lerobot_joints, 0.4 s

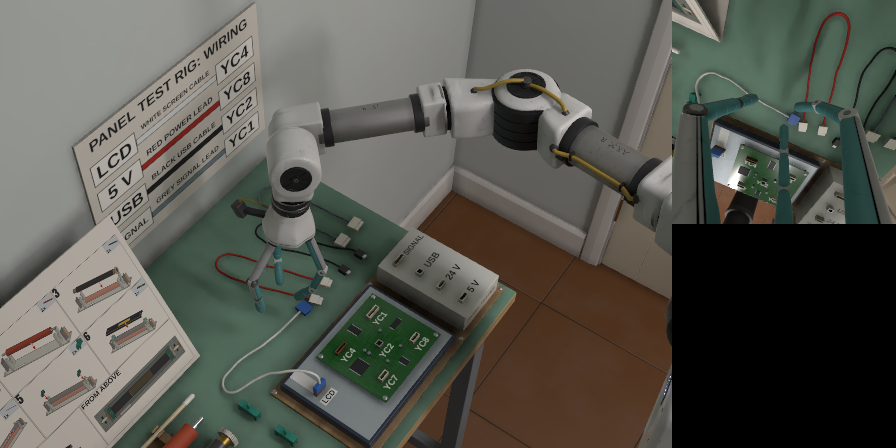R joints 85 28 -91 63 -89 79 -39, 664 -91 64, 3 12 -99, -28 -95 -12, 54, tips 0 -51 199, 21 12 200, -21 12 200. Torso joints 384. Base. Camera 142 731 1437, 29 -56 -78, -89 -46 0
{"j1.pos": 85.5, "j2.pos": 28.0, "j3.pos": -90.9, "j4.pos": 62.9, "j5.pos": -88.6, "j6.pos": 78.9, "j7.pos": -39.3, "grip.pos": 31, "thumb_x.pos": 0.0, "thumb_y.pos": -51.1, "thumb_z.pos": 199.5, "index_x.pos": 20.9, "index_y.pos": 12.4, "index_z.pos": 199.6, "middle_x.pos": -21.0, "middle_y.pos": 12.1, "middle_z.pos": 199.7, "t1.pos": 384.0, "forward.pos": 0.0, "left.pos": 0.0, "turn_left.pos": 0.0}

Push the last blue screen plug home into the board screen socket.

{"j1.pos": 84.6, "j2.pos": 28.6, "j3.pos": -91.2, "j4.pos": 64.3, "j5.pos": -89.2, "j6.pos": 77.9, "j7.pos": -38.7, "grip.pos": 31, "thumb_x.pos": 0.0, "thumb_y.pos": -51.6, "thumb_z.pos": 199.7, "index_x.pos": 21.7, "index_y.pos": 12.0, "index_z.pos": 200.3, "middle_x.pos": -20.8, "middle_y.pos": 12.0, "middle_z.pos": 199.8, "t1.pos": 384.0, "forward.pos": 0.0, "left.pos": -0.1, "turn_left.pos": 0.0}
